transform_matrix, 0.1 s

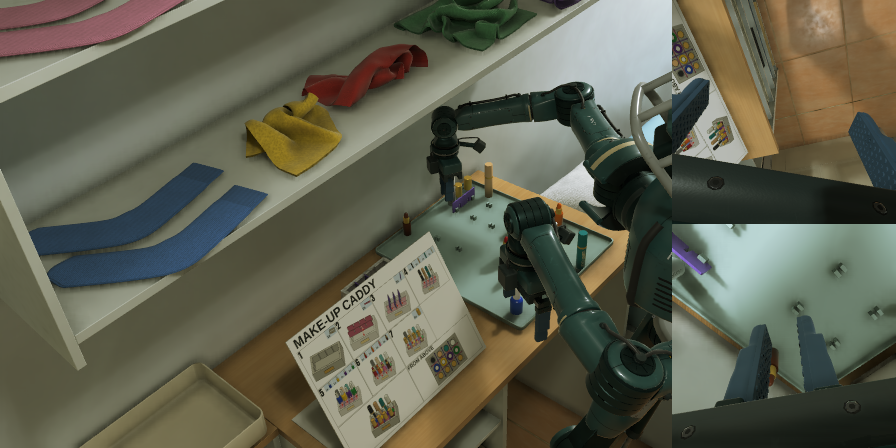R 239 -666 140, 0 0 -100, 7 100 0, 22. L 351 -32 330, 0 0 -100, 0 100 0, 110. Base. Camera 856 904 1362, -16 -78 -61, -95 28 -12
right matrix: -0.998 0.067 0.001 0.239 0.067 0.998 -0.002 -0.666 -0.001 -0.002 -1.000 0.140; gripper: 0.022
left matrix: -1.000 0.000 0.000 0.351 0.000 1.000 0.000 -0.032 0.000 0.000 -1.000 0.330; gripper: 0.110
base: 0.000 0.000 0.000

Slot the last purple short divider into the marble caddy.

right matrix: -0.994 -0.108 0.001 0.205 -0.108 0.994 -0.002 -0.696 -0.001 -0.002 -1.000 0.142
